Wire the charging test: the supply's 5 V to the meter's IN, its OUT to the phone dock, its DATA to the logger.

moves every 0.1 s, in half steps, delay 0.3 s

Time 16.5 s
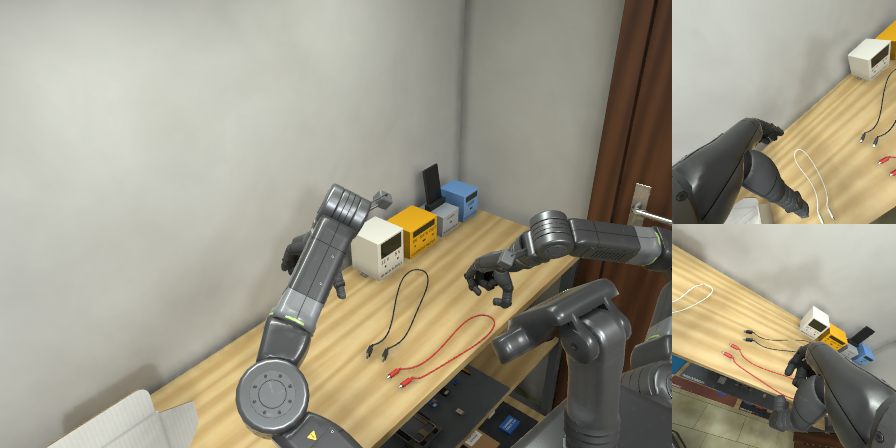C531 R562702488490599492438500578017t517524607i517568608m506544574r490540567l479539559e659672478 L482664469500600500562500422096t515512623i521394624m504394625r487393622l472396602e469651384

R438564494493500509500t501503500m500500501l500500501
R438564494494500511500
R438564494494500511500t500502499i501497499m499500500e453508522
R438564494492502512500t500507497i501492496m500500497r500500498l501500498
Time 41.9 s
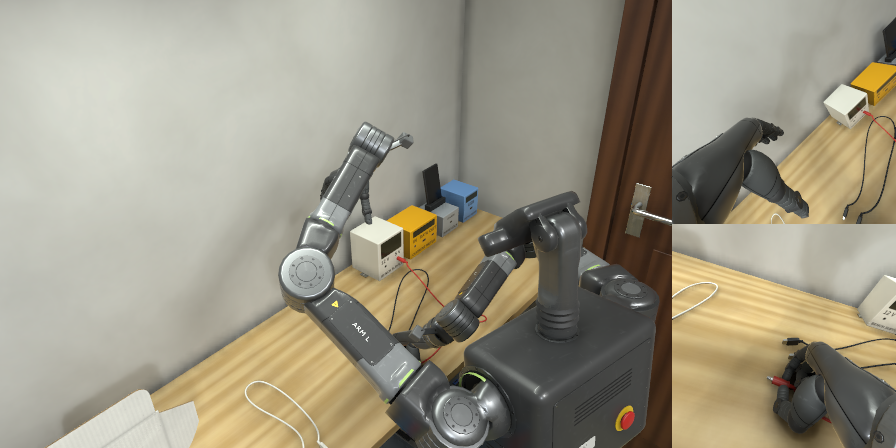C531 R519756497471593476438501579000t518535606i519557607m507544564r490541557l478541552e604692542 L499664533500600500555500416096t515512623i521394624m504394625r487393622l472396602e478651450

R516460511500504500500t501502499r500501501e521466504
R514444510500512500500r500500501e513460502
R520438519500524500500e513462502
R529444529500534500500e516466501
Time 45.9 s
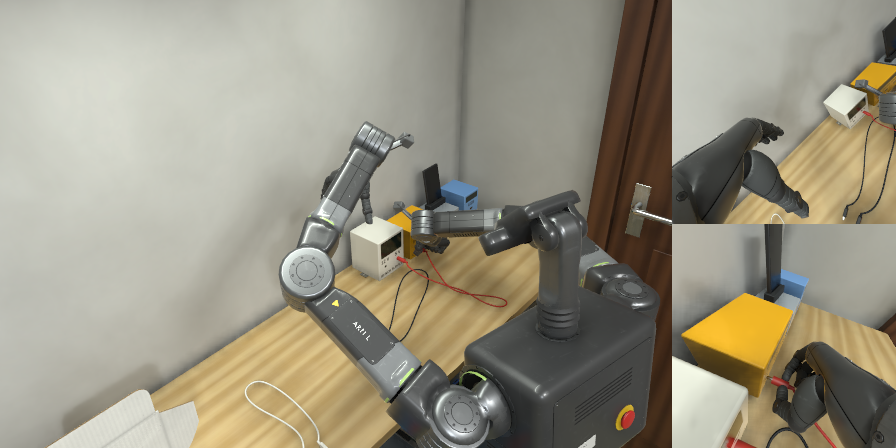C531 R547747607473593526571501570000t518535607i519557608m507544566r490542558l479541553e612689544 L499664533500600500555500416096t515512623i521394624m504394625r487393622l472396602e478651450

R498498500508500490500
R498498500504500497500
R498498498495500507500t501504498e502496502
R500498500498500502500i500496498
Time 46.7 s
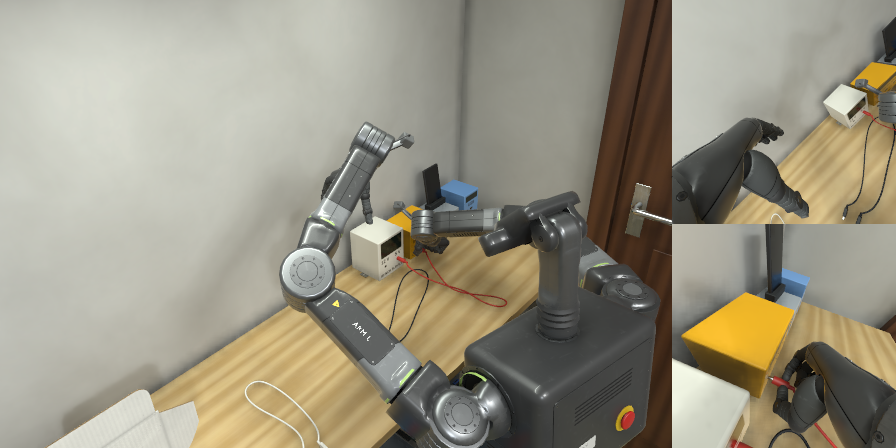C531 R547748608473593527571500570000t518535606i519557608m507544566r490542558l479541553e612689544 L499664533500600500555500416096t515512623i521394624m504394625r487393622l472396602e478651450

R494494503496496499500m500500499
R490494502505500493500t502507497
R488496500508506490500
R490496502508504497500
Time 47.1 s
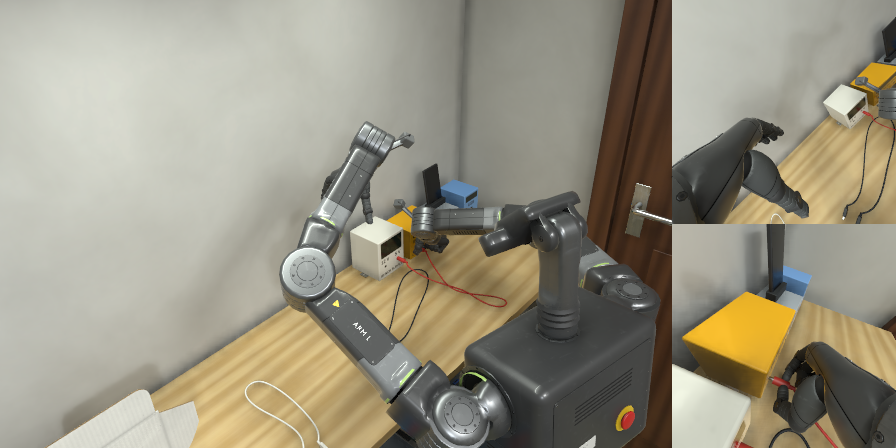C531 R546747608472593523570504571000t517536606i518556608m507545564r489543556l478542551e611689544 L499664533500600500555500416096t515512623i521394624m504394625r487393622l472396602e478651450

R494498501503498504500
hold
R496496501498498502500
hold
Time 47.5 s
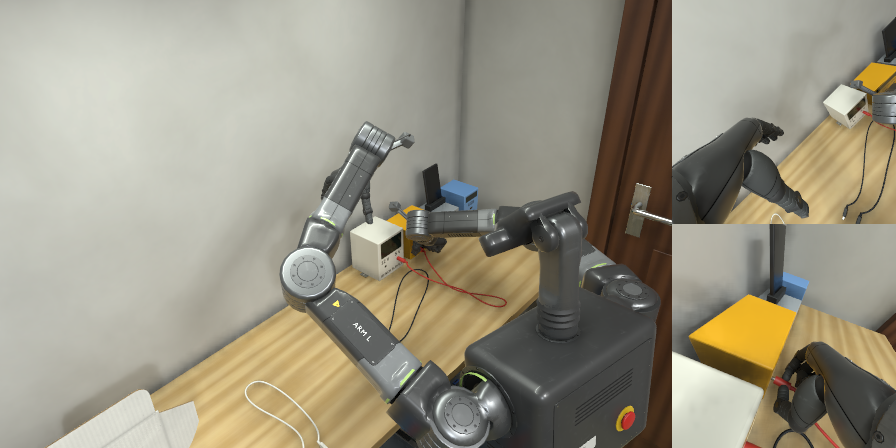C531 R545747609475593528572499569000t517536606i518557608m507545563r489543556l478542551e608689543 L499664533500600500555500416096t515512623i521394624m504394625r487393622l472396602e478651450

hold
Rt503508496i502491495
Rt503513493i503487492
R494496501498502498500t503515492i503485491
R492496501495502497500i503485490
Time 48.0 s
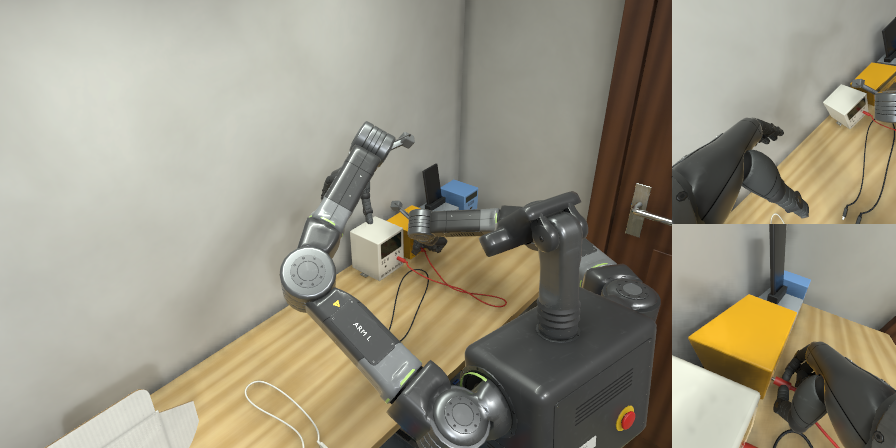C531 R545747609474593526571500570000t517536606i518557608m507545563r489543556l478542551e610689543 L499664533500600500555500416096t515512623i521394624m504394625r487393622l472396602e478651450

R488494502495502495500t504516492
R488494502495502495500t504515492i503484490
R486494502
R489496504502498502500
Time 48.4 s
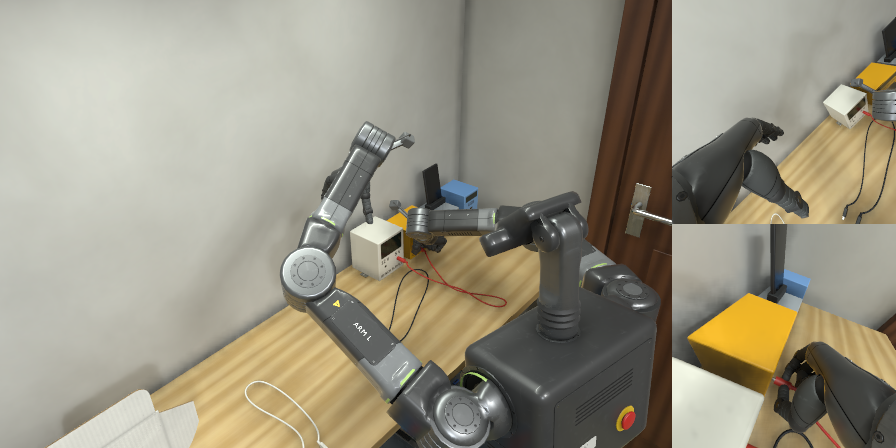C531 R545747609476594525572501569000t517536606i519557608m507545563r489543556l478542551e608689543 L499664533500600500555500416096t515512623i521394624m504394625r487393622l472396602e478651450

R489496504507494507500
R492500503510494510500
R494500501510494510500
R494500501510494508500
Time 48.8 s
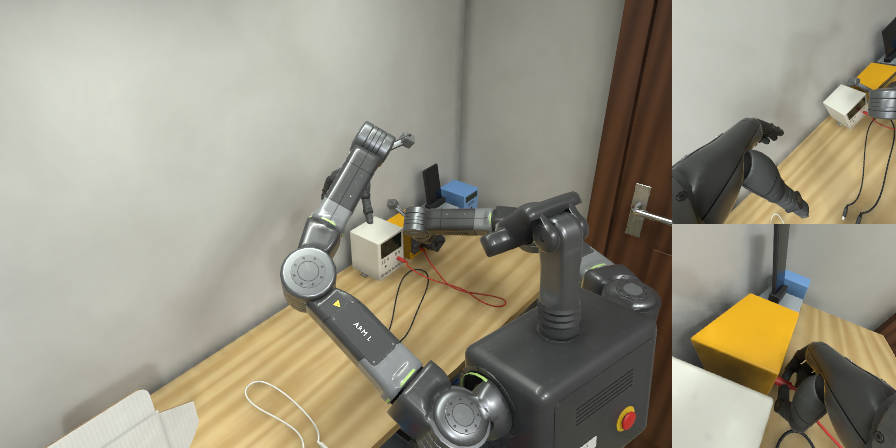C531 R544747610476594525572500569000t517537606i519557608m507545563r489543556l478542551e606690543 L499664533500600500555500416096t515512623i521394624m504394625r487393622l472396602e478651450

R490498502502498502500
R488496502493502493500
R487494504490504492500
R487494504493504493500
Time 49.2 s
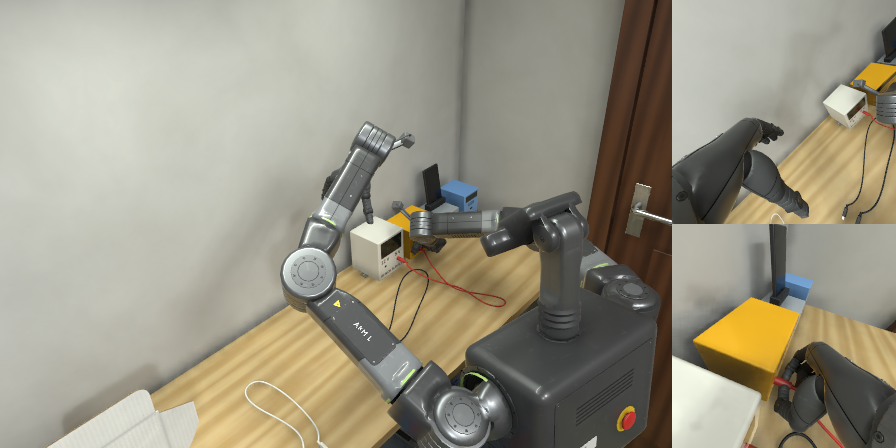C531 R544747610470591530570500571000t517536606i519557608m507545563r489543556l478542551e610690544 L499664533500600500555500416096t515512623i521394624m504394625r487393622l472396602e478651450

R487496504500500498500t503515492l500500499
R487496504503496504500e496494499
R489498504503496506500
hold
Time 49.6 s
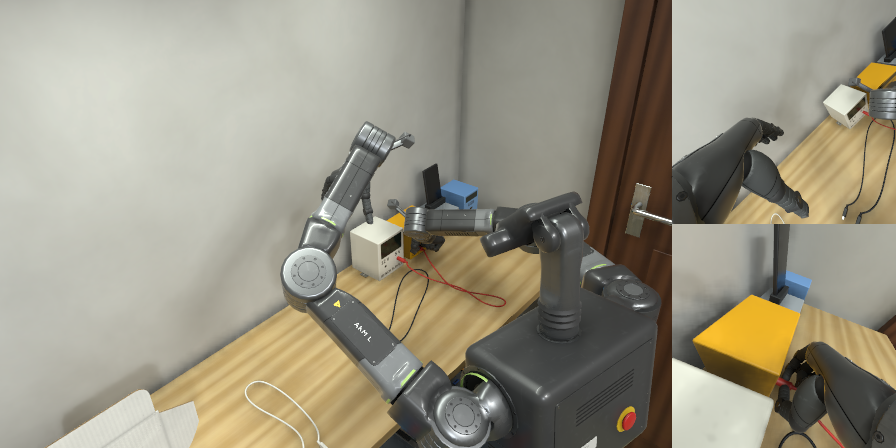C531 R544747610476594525573500569000t516537606i519557608m507545563r489543556l478542551e606690542 L499664533500600500555500416096t515512623i521394624m504394625r487393622l472396602e478651450

hold
hold
hold
R489496504497500496500
R490496504495502493500
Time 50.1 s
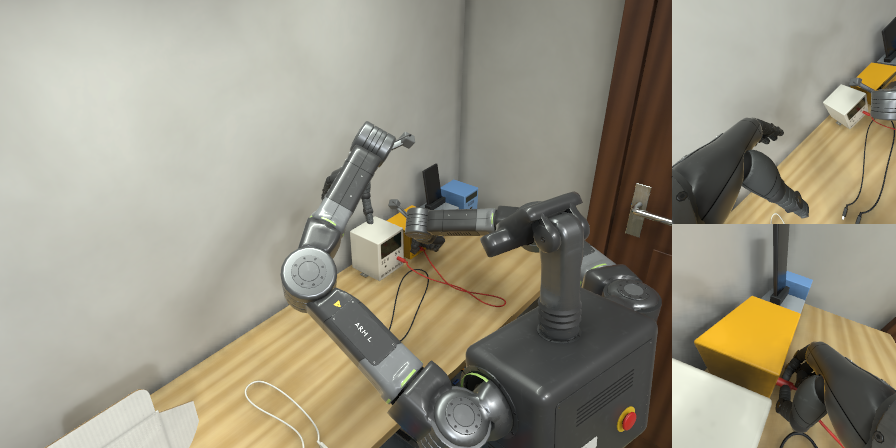C531 R544747610474593526572501570000t515537605i519557608m507545563r489543556l478542551e607689543 L499664533500600500555500416096t515512623i521394624m504394625r487393622l472396602e478651450

R487496504492504491500
R485494505492504491500
hold
R487496504503496504500
R489498504510492510500
